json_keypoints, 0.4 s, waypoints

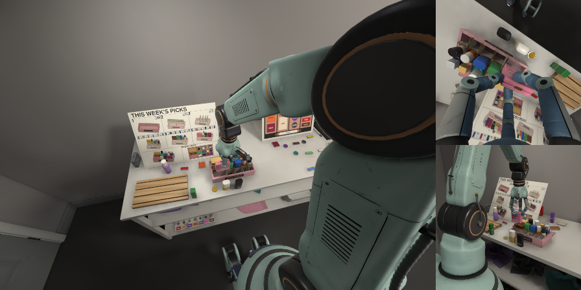R 380 66 161, 0 -1 -100, 3 100 -1, 19, tips 0 -18 145, 16 8 146, -15 8 146. Base. Camera 49 191 693, 62 -16 -77, -25 -97 0
{"arm": {"points": [380.8, 66.8, 281.3, 379.7, 46.4, 161.4, 380.8, 85.7, 161.2], "thumb": [0.0, -17.6, 145.5], "index": [15.9, 8.5, 146.3], "middle": [-15.4, 8.2, 146.4]}, "base": [0.0, 0.0, 0.000]}

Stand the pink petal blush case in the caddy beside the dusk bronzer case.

{"arm": {"points": [384.0, 74.1, 276.2, 383.6, 62.0, 156.2, 384.2, 86.6, 156.3], "thumb": [0.0, -11.4, 142.6], "index": [4.8, 2.9, 140.8], "middle": [-3.2, 3.0, 140.6]}}
